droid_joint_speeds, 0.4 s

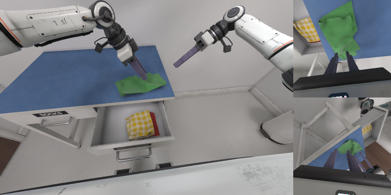R joints 84 44 -71 58 120 -88 -31, 581 -223 845, 1 69 -73, -72 51 47, 40. L joints 102 18 -98 75 -63 66 147, 533 -42 837, 2 -46 -89, 100 6 0, 33. Torso joints 185. Base. Head -7 52. Camera 145 -9 1147, 62 -7 -78, -12 -99 0

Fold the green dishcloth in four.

[0.13, -0.30, -0.05, -0.28, -0.18, -0.21, -0.49, 0.69, -0.01, 0.17, 0.01, 0.06, 0.01, 0.00, -0.05, 0.75, 0.000, 0.000, 0.000, 0.000, 0.00, 0.00]
